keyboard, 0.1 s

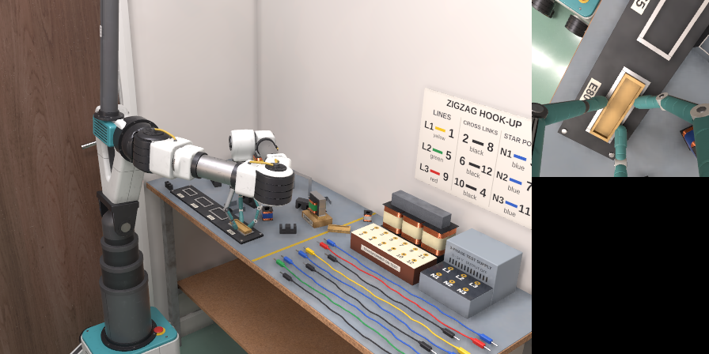R -76 1013 1834, -1 100 0, 80 1 61, 37, tips 0 -25 201, 21 13 199, -21 13 199. Base. Camera 1837, 0 42 91, 100 0 0

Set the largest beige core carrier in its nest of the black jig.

> r3 z4 thumb 0 -1 0 index 1 1 0 middle -1 0 0
